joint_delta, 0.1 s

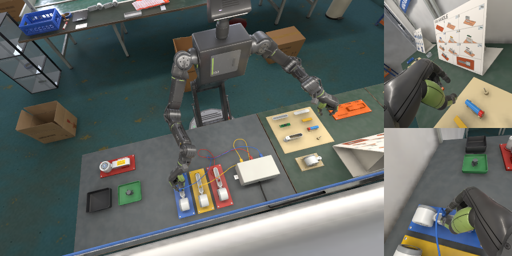R joints 31 26 -15 82 -8 -80 120, 623 -402 77, 68 7 -73, -8 -98 -17, 0, tips 16 36 124, 16 57 125, 7 45 63, -10 43 56, -22 41 51. L joints 6 52 3 119 7 -92 72, 452 494 160, 28 17 -95, -47 -83 -29, 16, tips 15 -25 124, 15 -69 125, 6 -43 74, -10 -40 66, -21 -39 60. Torso joints 434. Base. Camera 823 -314 1043, -49 6 -87, 24 97 -7

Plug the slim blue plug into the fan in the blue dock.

R503496484495476496503499t501523491i505476489m500500500r500500499l500500500 L501500499499500500500499t500501500i500500500m500500500l499500500 B500500500
